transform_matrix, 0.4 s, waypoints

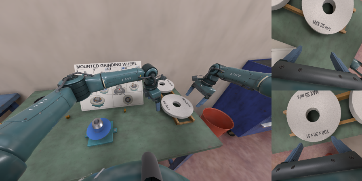R 590 -305 76, -8 28 -96, 96 28 0, 96. L 507 -48 98, 4 -21 -98, -90 -43 5, 96. Base. Camera 115 10 495, 78 9 -62, 12 -99 0
right matrix: -0.271 0.959 -0.084 0.590 0.916 0.284 0.283 -0.305 0.295 0.000 -0.955 0.076; gripper: 0.096
left matrix: 0.430 -0.902 0.042 0.507 -0.878 -0.429 -0.213 -0.048 0.210 0.055 -0.976 0.098; gripper: 0.096
base: 0.000 0.000 0.000

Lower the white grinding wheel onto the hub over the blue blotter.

right matrix: -0.266 0.960 -0.084 0.590 0.918 0.279 0.283 -0.305 0.295 -0.002 -0.956 0.076
left matrix: 0.288 -0.952 0.105 0.541 -0.912 -0.306 -0.272 -0.092 0.291 -0.017 -0.957 0.074
